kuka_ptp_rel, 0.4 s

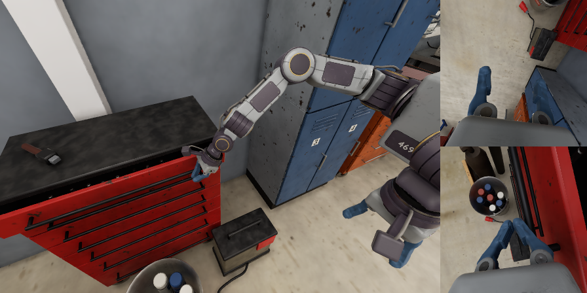R joints 111 32 21 73 20 -3 -41, 559 -372 42, 53 -11 -84, 0 -99 13, 0. L joints 147 -2 51 93 45 -55 7, 368 25 245, 0 0 -100, 0 -100 0, 72. Torso joints 572. Base. Camera 659 48 584, -30 -66 -69, -91 42 -1

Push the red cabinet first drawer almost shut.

R: PTP_REL {A1 -0.02, A2 0.17, A3 -0.17, A4 -0.27, A5 -0.20, A6 -0.26, A7 -0.21}
R: GRIP(0.2)
